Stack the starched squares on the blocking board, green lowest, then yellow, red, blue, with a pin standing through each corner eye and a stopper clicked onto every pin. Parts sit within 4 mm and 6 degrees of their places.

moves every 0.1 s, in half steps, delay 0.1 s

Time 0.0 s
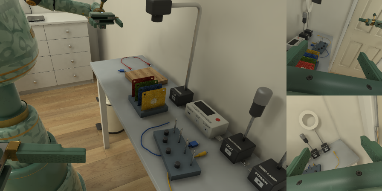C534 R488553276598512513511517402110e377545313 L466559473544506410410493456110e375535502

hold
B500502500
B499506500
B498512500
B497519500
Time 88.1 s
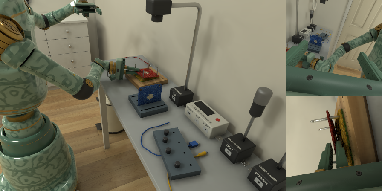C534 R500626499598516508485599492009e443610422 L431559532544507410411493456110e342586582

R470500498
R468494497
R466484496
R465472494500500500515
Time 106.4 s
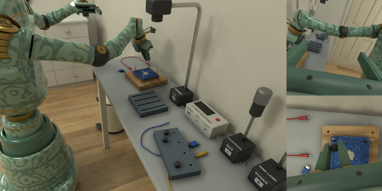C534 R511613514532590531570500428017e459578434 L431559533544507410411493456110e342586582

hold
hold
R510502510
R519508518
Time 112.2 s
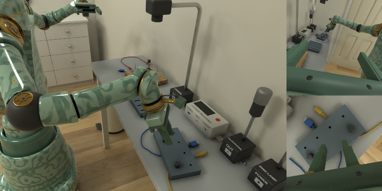C534 R529620363543590490476501403034e439574339 L431559532544507410411493456110e342586582

R505516445498514497500
R503510472498508497500
hold
hold
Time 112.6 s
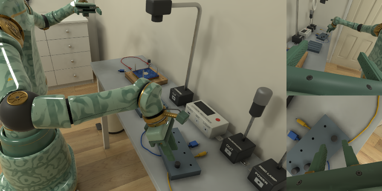C534 R530623352543589485468500405034e437572337 L431559532544507410411493456110e342586582

hold
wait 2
R501500502
hold
hold
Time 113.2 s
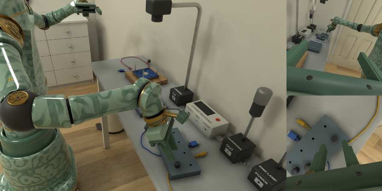C534 R530623353543589485468500405034e437572338 L431559532544507410411493456110e342586582

hold
R506512498
R512528493501500502500
R517534492
R515532493
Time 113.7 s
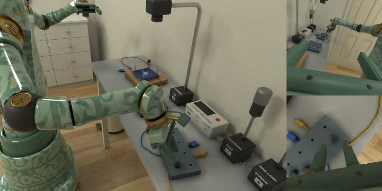C534 R531626352543589486468500405034e439575339 L431559532544507410411493456110e342586582

R514526495
R509522495
R506514498
hold
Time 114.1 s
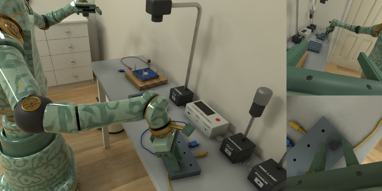C534 R535632351543589486468500405034e441579342 L431559532544507410411493456110e342586582

hold
R498498501500500500466
hold
hold
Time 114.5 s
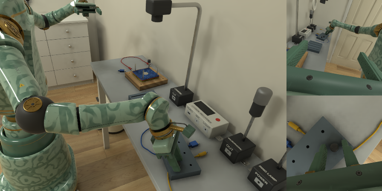C534 R535633351543589486468500405019e441579343 L431559532544507410411493456110e342586582

hold
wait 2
R498480501
R499462506
R498462524500494500500
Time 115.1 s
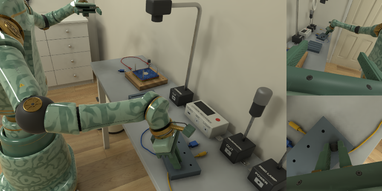C534 R535631351543589486468500405017e441579343 L431559532544507410411493456110e342586582

R500476548500488500500
R498486575501484502500
R499488597501480502500e518524526
R500490607501480502500
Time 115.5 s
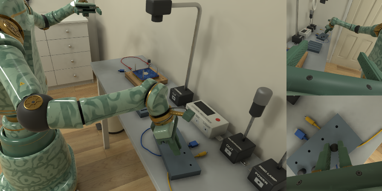C534 R535625361543589489475500403017e442578344 L431559532544507410411493456110e342586582

R496492609501480502500
R495494611501480502500
R494494609500480500500
R495492608500480500500
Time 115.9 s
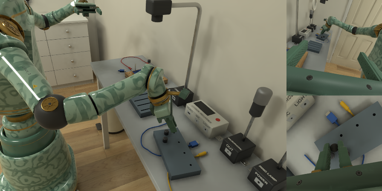C534 R534623385543590496491500400017e448584352 L431559532544507410410493456110e342586582

R494492609501480502500
R492492610501480502500
R492492610502480499500
R491490609502482499500
